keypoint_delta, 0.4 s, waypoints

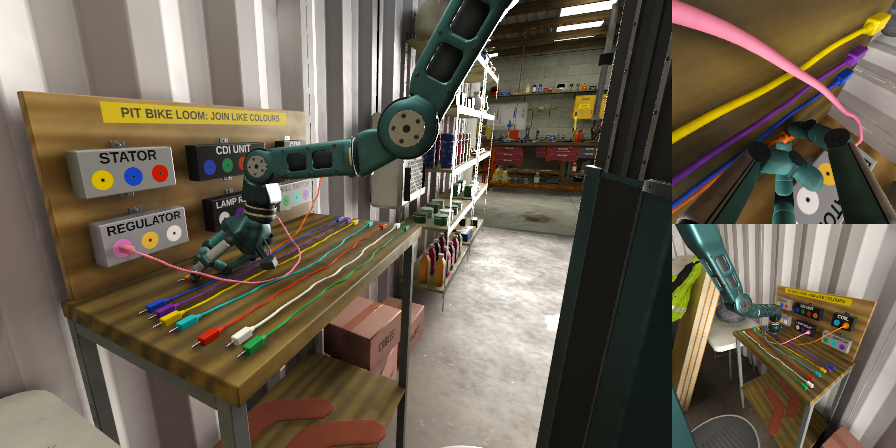R -260 259 584, -75 62 -24, -59 -78 -19, 21, tips 0 30 106, 13 8 152, -10 6 150. Base. Camera 267, 0 27 96, 100 2 0

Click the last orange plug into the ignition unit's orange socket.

R503486499493489496510511502t500500500i485491490m515491490 B500500500
